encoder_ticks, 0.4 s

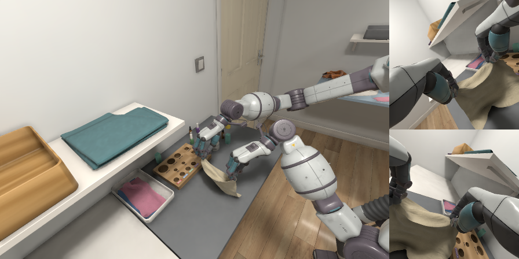R joints 69 32 -51 94 59 -45 0, 813 -1 169, 20 30 -93, 67 66 35, 0, tips 21 54 151, 29 68 154, 6 67 153. L joints 41 6 -35 118 -41 -105 57, 666 87 169, 30 19 -94, -70 -63 -35, 0, tips 21 -54 150, 30 -67 153, 5 -68 153. Torso joints 484. Base. Camera 631 606 755, 28 -78 -57, -96 -27 -9
2835,2416,1472,3119,2717,1534,2043,0,21,54,151,29,68,154,6,67,153,2516,2113,1648,3390,1581,848,2699,0,21,-54,150,30,-67,153,5,-68,153,484,0,0,2048

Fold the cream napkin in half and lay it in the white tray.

2830,2381,1493,3120,2675,1598,2051,0,23,63,148,29,60,150,6,66,152,2543,2148,1631,3401,1535,856,2690,0,23,-62,147,30,-61,151,6,-66,152,483,0,0,2048
